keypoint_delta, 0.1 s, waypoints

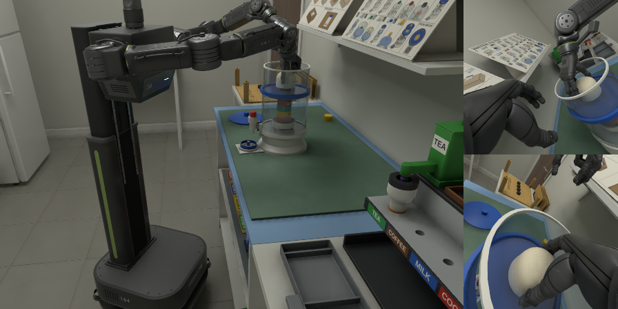R 202 318 1311, 0 100 0, 45 0 90, 73, tips 13 -3 105, 20 85 105, 5 80 105, -9 33 55, -18 33 50. L 202 210 1481, 22 93 -30, -56 37 74, 48, tips 13 -9 104, 20 -69 105, 5 -70 105, -9 -34 56, -18 -33 50. Base. Camera 603, 0 43 90, 100 1 0

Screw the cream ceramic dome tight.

R499500500506500522497498482t500512501i500495501m500495500r500500497l501500498 L500500500502497497497501504t499500500i500500500m500500500r500500501l500500500 B500500500
